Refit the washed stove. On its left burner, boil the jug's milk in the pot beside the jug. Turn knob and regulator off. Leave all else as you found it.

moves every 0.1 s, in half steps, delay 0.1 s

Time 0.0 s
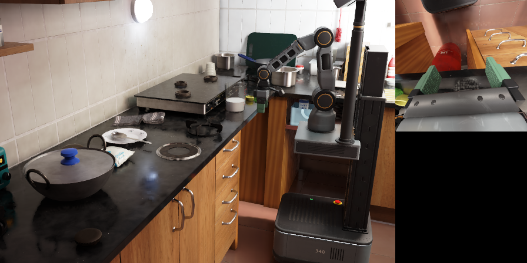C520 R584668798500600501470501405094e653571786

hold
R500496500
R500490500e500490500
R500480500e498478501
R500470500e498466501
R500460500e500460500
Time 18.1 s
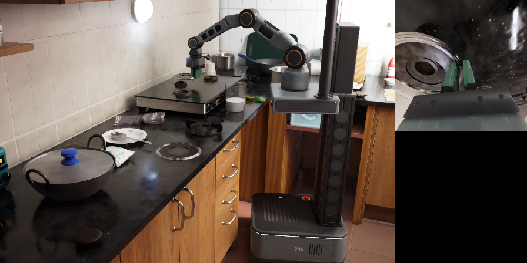C520 R496636852500600500579500439013e565551818

hold
R500498500
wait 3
R483508503
R466516506
R462524507
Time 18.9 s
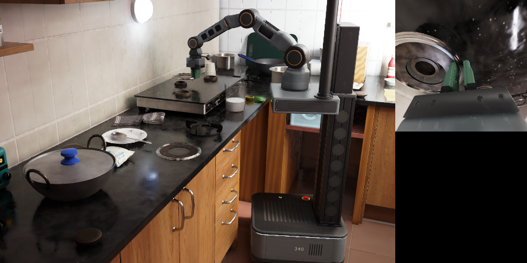C520 R495637853500600500579500438013e564552818

R468526507
R480526504
R493526501
R500524500
R501522498
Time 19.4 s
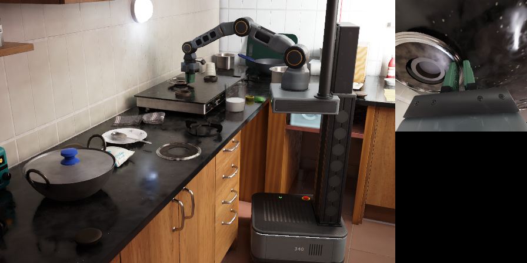C520 R488644854500600500579500438013e559562820

R500520500
R500516500
R500508500
R500504500
hold
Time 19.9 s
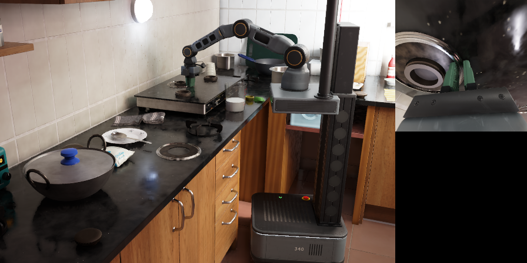C520 R488648854500600500579500438013e558564820

hold
R500504500500500500517
hold
hold
hold
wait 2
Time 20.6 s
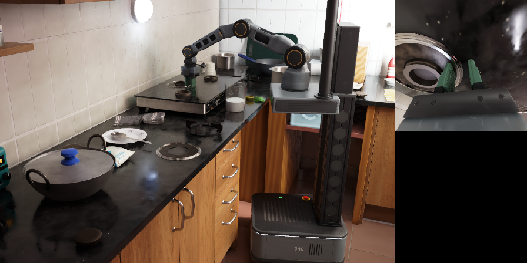C520 R489648854500600500579500438029e558564820

R499502502
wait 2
R501476503500500500497
R502448505500504500500
R511436518499520502500
R521444530500538500500
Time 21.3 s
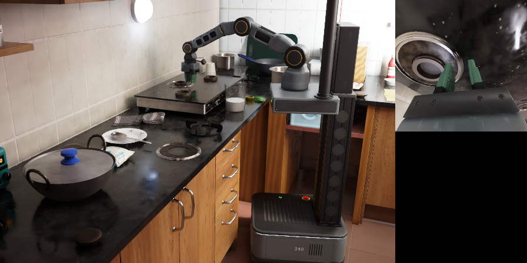C520 R489641855500600500577500436029e559561819

R526460539498548499500
R528474539498550499500
R530482540500550500500
R527484537500546500500
R522486530501536498500
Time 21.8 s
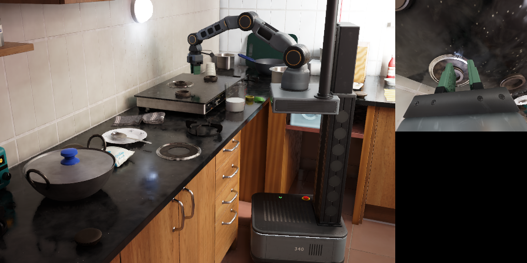C520 R496633864500600500545500411027e565555823

R513490519501522498500
R507496510500510500500
hold
R500500500500500500500
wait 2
B496500507
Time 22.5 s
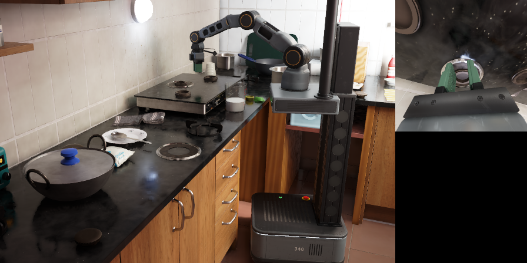C520 R499631869500600500527500404027e567554825

B488500519
R502498496 B479499536
R502498496 B471498553
B465497566
R499500497 B460496574
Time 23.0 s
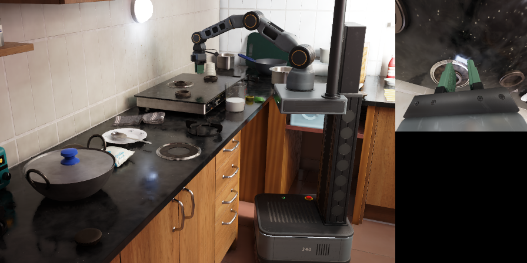C520 R502631857500600500534500406027e572554819

B455496580
B453495580
B452495581
B453495578
B457495569
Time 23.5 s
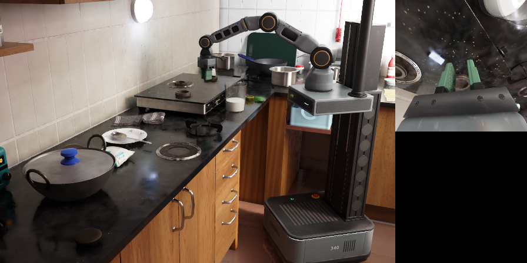C520 R512631817500600500559500419027e590554799

B462496561
B468496548
R498502501 B475497536
R499500503 B483498523
R498500504 B493498508
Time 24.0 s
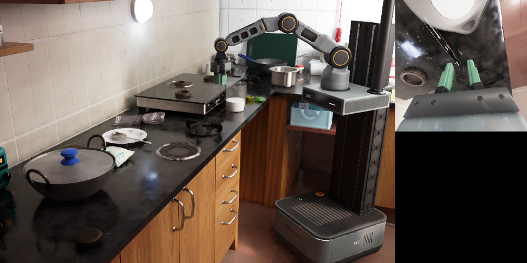C520 R528631788500600500575500434027e608554788

B503498505
B513498513
B524499529
B534500545
R497502495 B543501556
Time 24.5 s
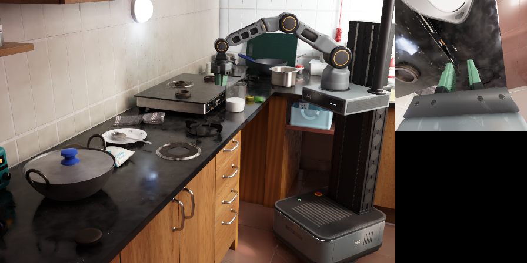C520 R526630781500600500577500437027e606554783

B551502562
R501500497 B558503569
B563504575
B565504577
B567505578
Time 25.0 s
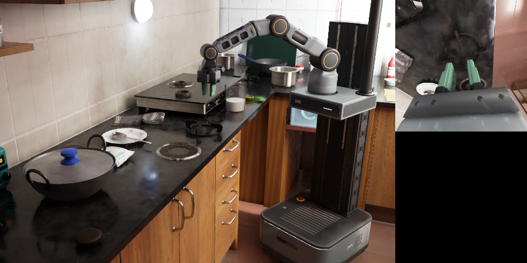C520 R509631729500600500589500455027e587554750

B566505577
B564505574
B560505567
B553504560
B546504550
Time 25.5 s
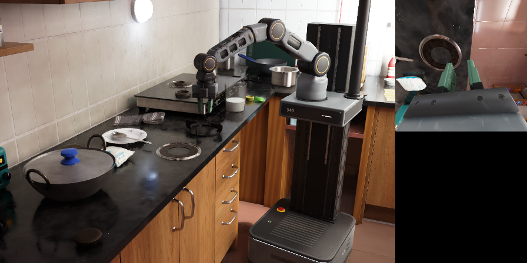C520 R504631663500600500598500481027e574554704

R500498502 B536503539
B527502526
R500498504 B516502513
R497500506
hold
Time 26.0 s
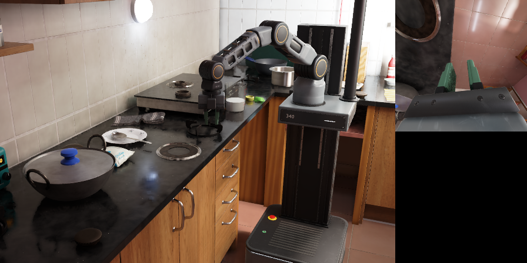C520 R509631630500600500600500494027e572554680

R500498502
hold
hold
hold
R495506514500514500500 B500500500
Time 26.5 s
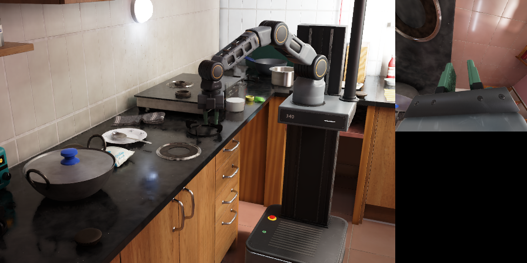C520 R508631631500600500600500494027e572554680

R489514529500530500500
R484520541500544500500
R481522548500552500500
R479524552500556500500
R478524554500558500500
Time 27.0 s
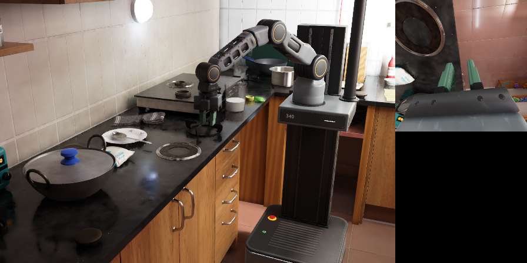C520 R505635639500600500593500464027e570553684

R481524552500558500500
R481524550500556500500
R479524552500556500500
R479524552500556500500
R481526552502556498500
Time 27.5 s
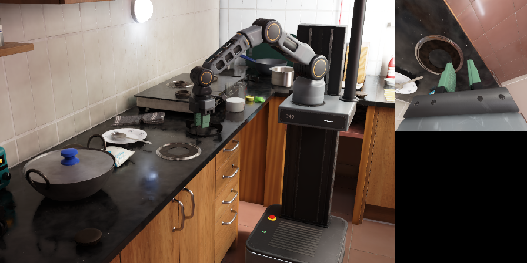C520 R500641654500600500561500421027e566553690

R481526552502556498500
R479524552500556500500
R479524550500556502500
R479524552500558500500
R481526552500556500500
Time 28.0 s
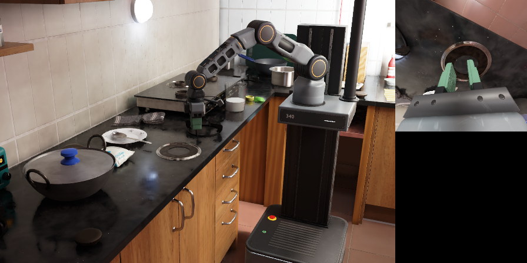C520 R495647666500600500517500401027e562555696

R481530550500554500500
R481534544500550500500
R487536533500538500500
R492534519500522500500
R497522510
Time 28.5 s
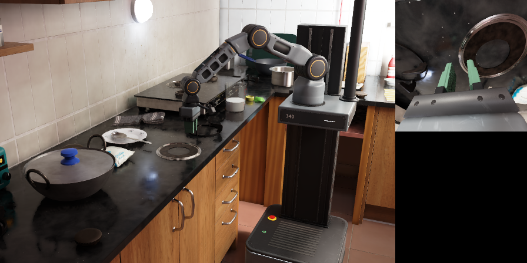C520 R489657680500600500464500407027e557560701

hold
R500500500
hold
hold
R492520501
R484540502
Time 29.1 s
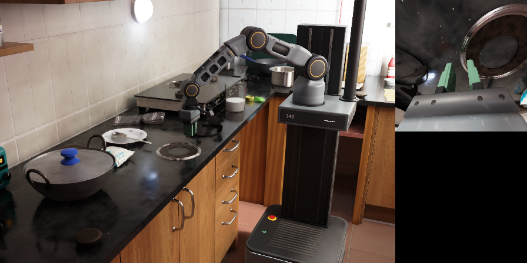C520 R489660682500600500461500408027e556562701

R484546502
R490536501
R496528502
R500522500
R500512500
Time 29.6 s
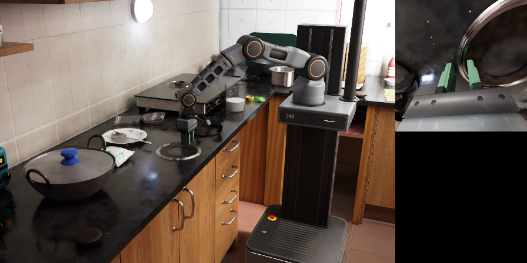C520 R486670682500600500461500408027e552571701

hold
hold
R500502500502500500473
hold
hold
hold
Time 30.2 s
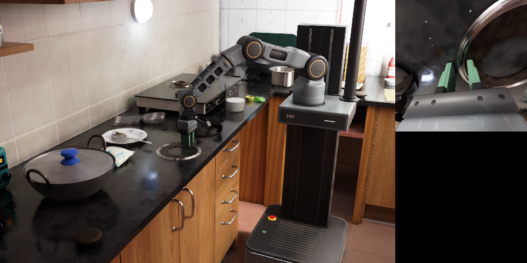C520 R486671682500600500461500408026e552572700

hold
hold
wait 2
R502470502500502500500
R503438510500504500500
R504420543498516500500
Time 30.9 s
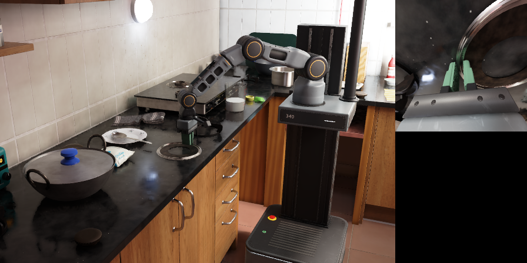C520 R486669682500600501460501408013e553570701

R506426579498528500500
R505442605498538500500
R508460617500544498500
R512472622500546498500
R514476622500546500500
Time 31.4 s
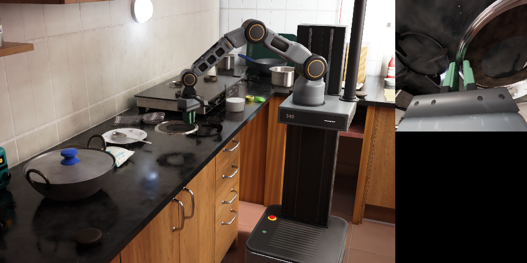C520 R488652704500600500436500423013e557554713

R516476622502548500500
R520474623502550500500
R520474619500550500500
R522474621500554500500
R522474621500554500500
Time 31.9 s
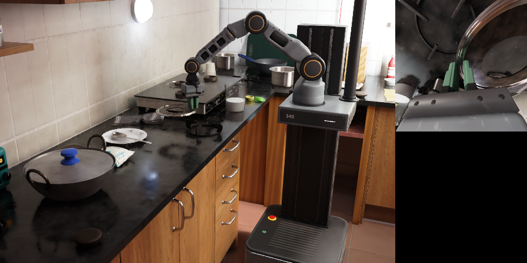C520 R493645738500600500408500460013e562547729

R518470622500552500500
R516468620500552500500
R514468620502554500500
R512472618502552500500
R511478614500548500500
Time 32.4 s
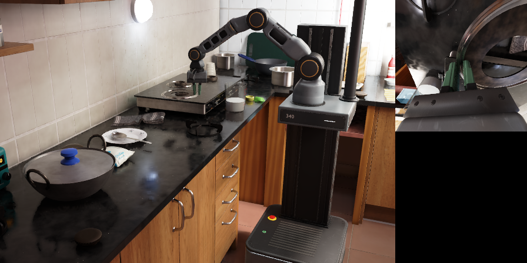C520 R498638768500600499400500505013e567546744

R509496587500538500500
R506512555502524500500
R502510522502510500500
hold
R500500500
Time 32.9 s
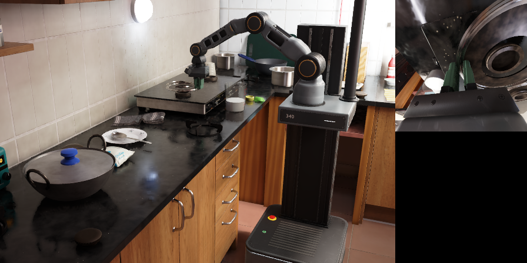C520 R500636791501600500408501540013e567551753

hold
R500500500500500502500
hold
hold
R496506516
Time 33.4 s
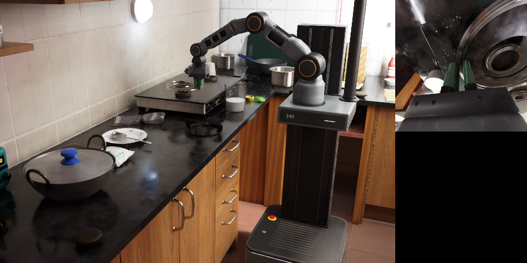C520 R500637791500600500408500540013e567550753

R493514533
R492522539
R493524533
R496526518
R499526506
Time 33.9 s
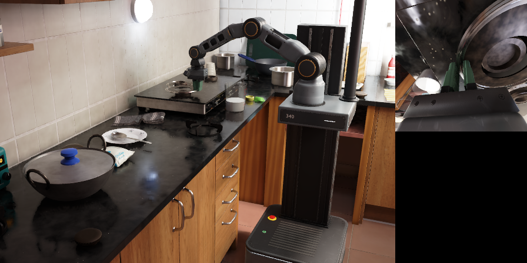C520 R499642799500600500408500540013e565557758

R500524500
R500522500
R500520500
R500516500
R500508500
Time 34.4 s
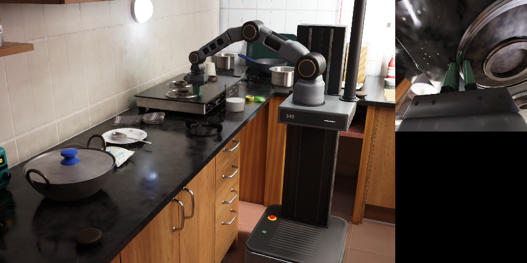C520 R499648799500600500408500540013e563561759

hold
R500502498
hold
R500502498500500500517
hold
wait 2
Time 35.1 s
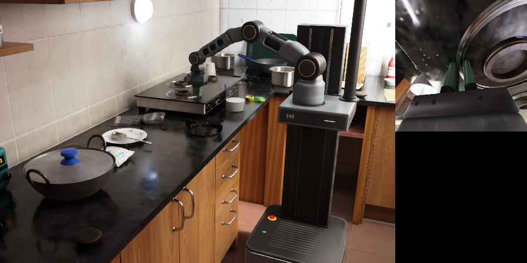C520 R499648799500600501408500540013e563561759

hold
hold
hold
hold
R501472488502496500540
R503446468506490499540
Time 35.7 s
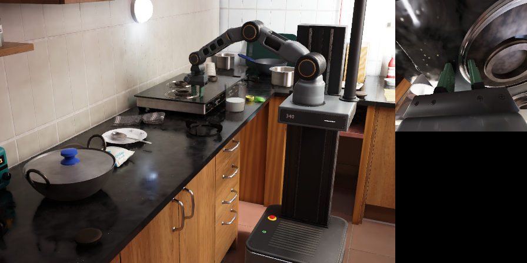C520 R499648799500600501408500540030e563561759

R507454428515478495540
R511482395521466494540
R508500380524458496540
R511508376524456500540
R513506375520458502534
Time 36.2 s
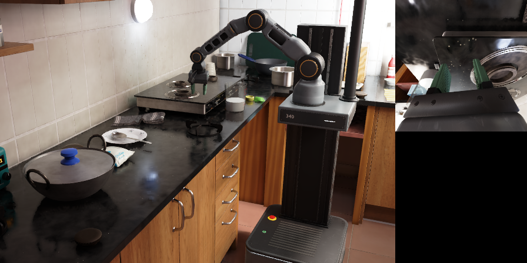C520 R500641778501599516401498516052e567546744

R511498376516462502500
R513492375514460503500
R515490375512458505500
R515492375510456505500
R514498383510456505500
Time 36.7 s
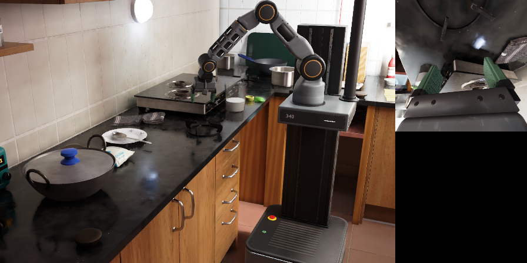C520 R503640743488595529403495475086e572536725

R511500407506462505500
R509500435502472502500
R503500466500486500500
R499500490500496500500
hold
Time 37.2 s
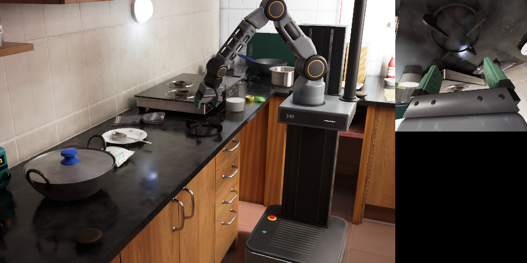C520 R506640721476593529415494448086e577533715

hold
hold
B504500500
B511500500
B519500500
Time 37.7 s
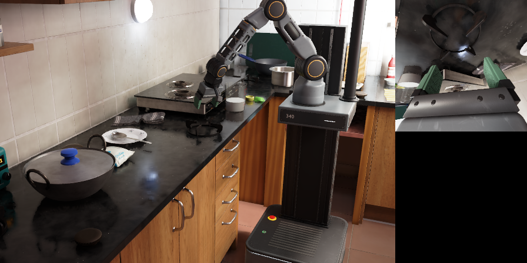C520 R506640721476593529415494448086e576533714

B526500500
B533500501
B540500501
B547500501
B551500501
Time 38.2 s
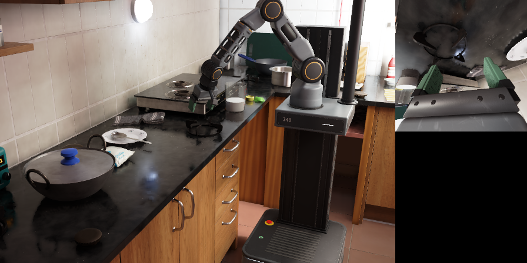C520 R499640706476593529415494447086e570533700

B557500501
B562500501
B564500501
B567500502
B570500502
